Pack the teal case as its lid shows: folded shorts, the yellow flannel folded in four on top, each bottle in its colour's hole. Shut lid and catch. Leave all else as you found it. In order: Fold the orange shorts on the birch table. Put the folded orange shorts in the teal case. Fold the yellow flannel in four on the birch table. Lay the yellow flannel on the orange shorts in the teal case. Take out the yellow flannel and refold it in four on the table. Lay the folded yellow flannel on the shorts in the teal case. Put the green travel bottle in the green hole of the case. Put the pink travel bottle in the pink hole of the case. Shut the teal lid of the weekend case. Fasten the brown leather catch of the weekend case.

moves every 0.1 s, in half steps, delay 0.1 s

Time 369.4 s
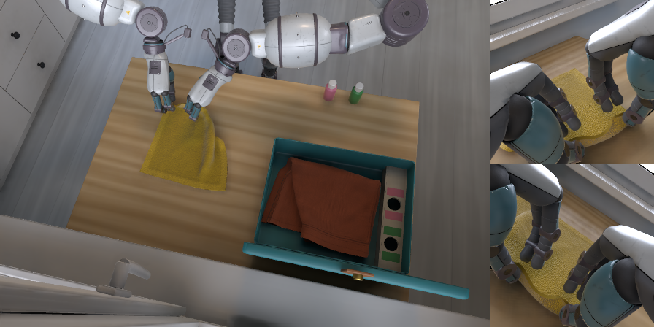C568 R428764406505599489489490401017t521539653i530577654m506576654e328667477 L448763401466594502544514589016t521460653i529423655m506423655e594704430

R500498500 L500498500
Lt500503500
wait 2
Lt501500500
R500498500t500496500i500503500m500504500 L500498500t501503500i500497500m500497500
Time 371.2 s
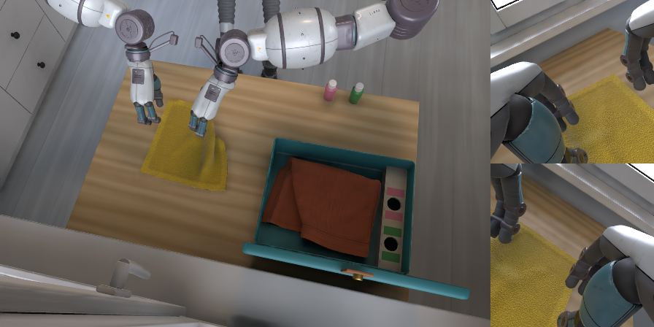C568 R421751390505600495484496401036t521530653i530586654m506586654e328660476 L457750380478598503534505594036t521470653i530414655m506414655e593688424

R484500443504506503500e518486466 L524500434501490488500e486480489
R484502443504504503500e518486466 L524502434499492489500e483482489
R486500442504506503500e520486465 L524502434499492489500
R484504443504506503500e519494468 L523504434501490488500
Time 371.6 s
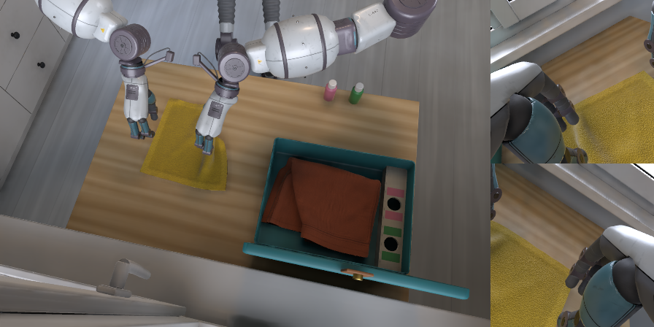C568 R418751378504600498480499402036t521530653i530586654m506586654e332657470 L462750367486599502528502596036t521470653i530414655m506414655e590684422

R485504440502506504500e519496468 L519502432501490488500
R485510440504506503500e524496463 L515508434501490488500
R483520441505506502500e524498463 L515522436503492487500
R486524442504506500500e527502461 L510526436502492490500
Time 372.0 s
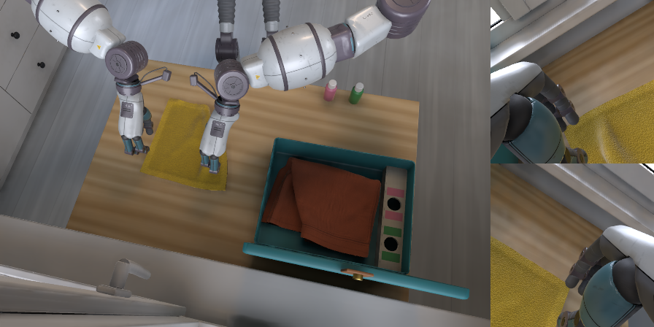C568 R415753366502600502476502403036t521530653i530586654m506586654e337656462 L467752354494600504521498598036t521470653i530414655m506414655e585681419

R486536446504506500500e529508460 L510538441502492490500
R491536455504506500500 L508538453503492492500
R493530465503504501500 L504532464502494495500
R495520482 L502524481
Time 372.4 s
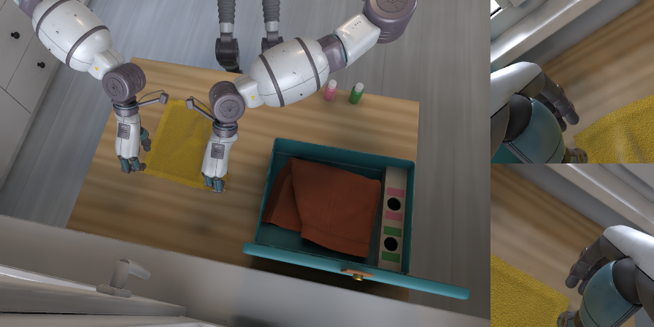C568 R413760356502600506472506404036t521530653i530586654m506586654e342657455 L469759342500600506516494599036t521470653i530414655m506414655e577682417

L501510493499500498500
R499498498
hold
hold
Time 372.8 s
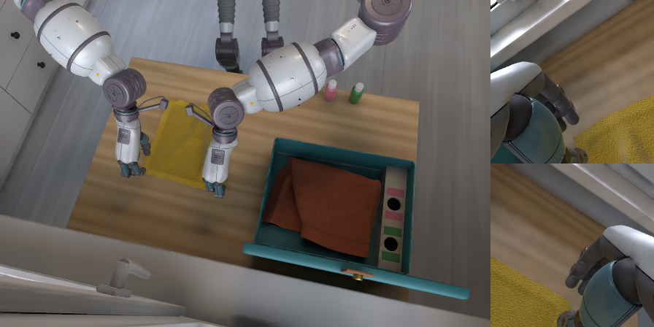C568 R412761354502600506471506404036t521530653i530586654m506586654e344658453 L469761341501600506515494599036t521470653i530414655m506414655e575683416

R500506500 L499504498
R500510500 L498508496
R501516497 L498514496
R501522497 L498520496
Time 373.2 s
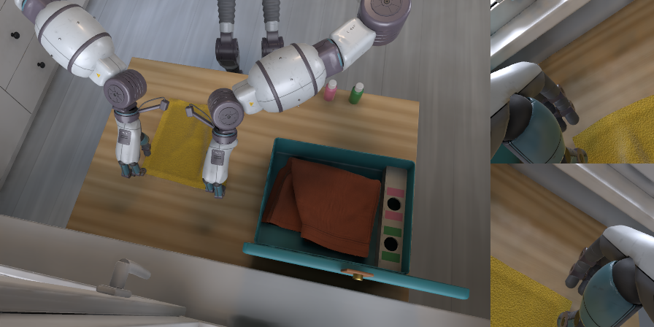C568 R412762354502600505471506404036t521530653i530586654m506586654e344658452 L469762340501600506515494599036t521470653i530414655m506414655e574684416

R500526496 L499524494498498501500
R502528495 L498526492
R502524495498500501500 L499522494
R501520497e505504493 L498518496
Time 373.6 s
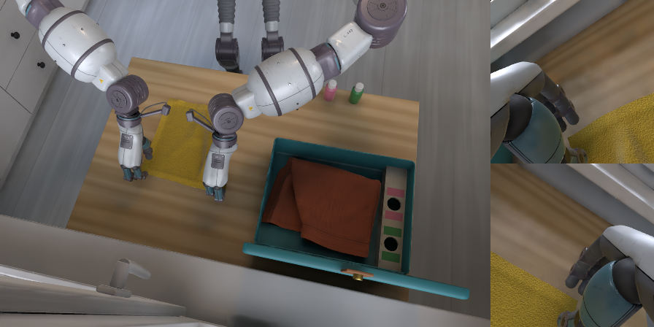C568 R412768353502600506472506404036t521530653i530586654m506586654e345661451 L468767339500600506515494599036t521470653i530414655m506414655e573687416

R499510498 L499510498
hold
hold
L500498500499500498500
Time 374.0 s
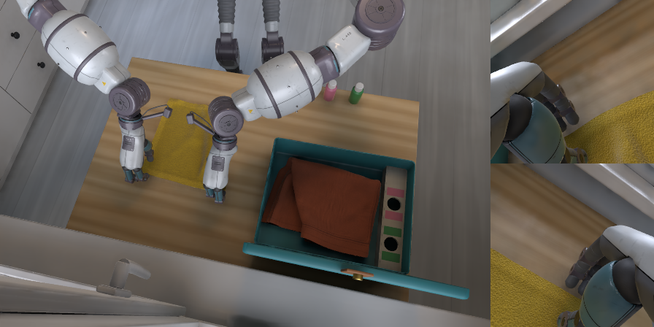C568 R412770353501600505471505404036t521530653i530586654m506586654e346662450 L468769339500600505515495599036t521470653i530414655m506414655e573689416

hold
hold
L500502500
R500502500 L500504500
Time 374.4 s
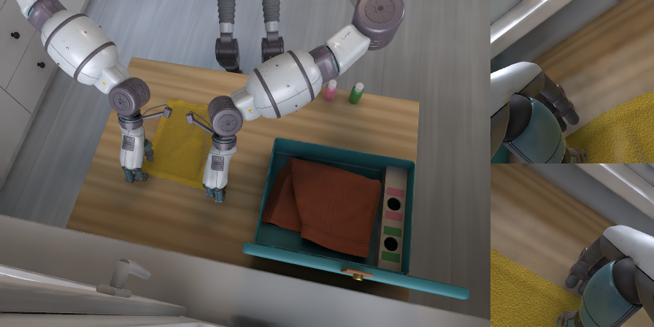C568 R412770353501600505471505404036t521530653i530586654m506586654e346662450 L468769339501600505515495599036t521470653i530414655m506414655e572688416

R500504500 L500504500
R500506500 L500504500
R500504500 L500504500
R500504500 L500506500
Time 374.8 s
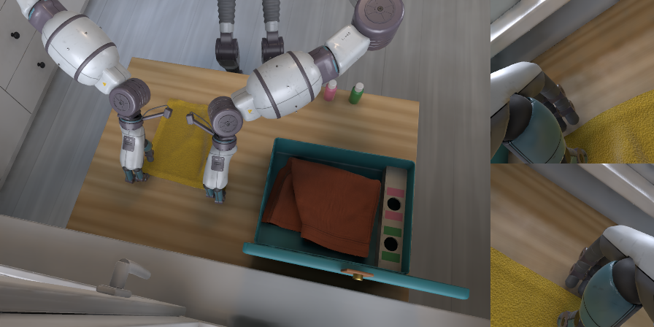C568 R412771353501600505471505404036t521530653i530586654m506586654e346662450 L468769339501600505515495599036t521470653i530414655m506414655e572689416

L500506500
R501504502
L500502500
R500502500
